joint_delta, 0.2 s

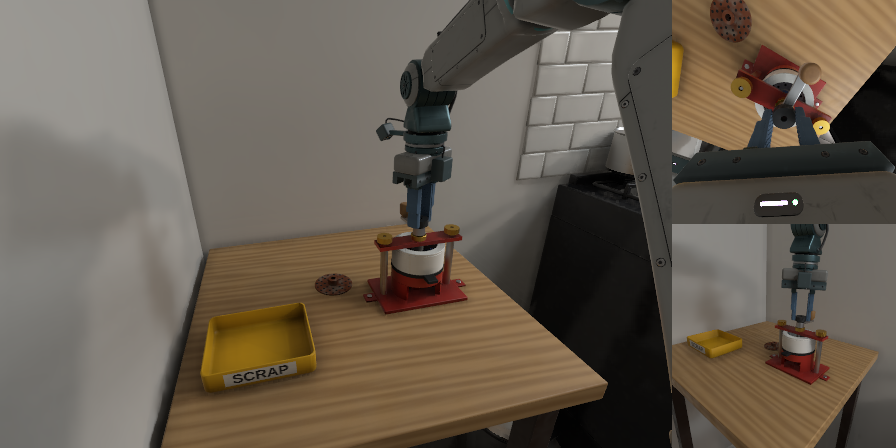R joints 24 35 22 80 -13 69 -35, 625 -104 158, -1 0 -100, 55 -84 -1, 29. Torso joints 454. Camera 93 159 407, 90 -18 -41, -22 -98 -4

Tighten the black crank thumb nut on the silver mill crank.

R453490428504541489777492
